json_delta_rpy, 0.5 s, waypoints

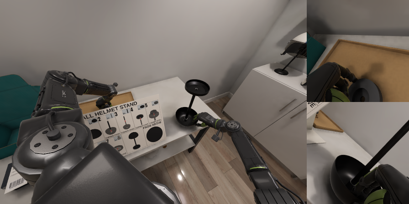R 571 69 49, 9 35 -93, 25 90 36, 0, tips 14 38 124, 24 50 124, 6 52 126, -10 43 56, -22 41 51. L 312 677 23, 0 -1 -100, 46 -89 1, 49, tips 15 -3 125, 15 -91 126, 6 -44 67, -10 -40 59, -21 -40 53. Base. Head 37 46. Camera 88 52 673, 55 41 -73, 60 -80 0

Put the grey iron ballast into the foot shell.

{"right": {"position": {"x": -0.3, "y": -0.1, "z": 0.7}, "rotation": {"roll": 0.1, "pitch": 0.0, "yaw": 0.0}, "grip": 0.01, "thumb": {"thumb_x": 1.0, "thumb_y": 12.0, "thumb_z": -4.0}, "index": {"index_x": -2.8, "index_y": -7.2, "index_z": -3.6}, "middle": {"middle_x": -0.3, "middle_y": -4.8, "middle_z": -2.6}, "ring": {"ring_x": -0.3, "ring_y": -0.5, "ring_z": -0.5}, "little": {"little_x": 0.4, "little_y": 0.0, "little_z": 0.0}}, "left": {"position": {"x": 21.9, "y": -30.1, "z": 60.7}, "rotation": {"roll": -1.0, "pitch": 0.0, "yaw": -5.7}, "grip": 0.36, "thumb": {"thumb_x": 0.7, "thumb_y": -17.7, "thumb_z": -0.2}, "index": {"index_x": 0.8, "index_y": 18.3, "index_z": 0.1}, "middle": {"middle_x": 0.0, "middle_y": -1.0, "middle_z": -4.5}, "ring": {"ring_x": 0.0, "ring_y": -1.1, "ring_z": -2.3}, "little": {"little_x": -0.1, "little_y": -1.4, "little_z": -2.6}}}
